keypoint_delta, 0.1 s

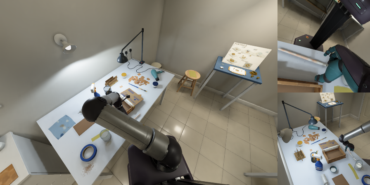R -111 772 361, 2 100 1, 52 0 -85, 50, tips 15 3 125, 15 92 126, 6 43 74, -10 40 66, -22 39 60. Base. Camera 849, 0 76 65, 100 0 0

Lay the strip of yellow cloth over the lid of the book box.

R473484508517499493482500506t500510500i500488500m500500500l500500500 B500500500
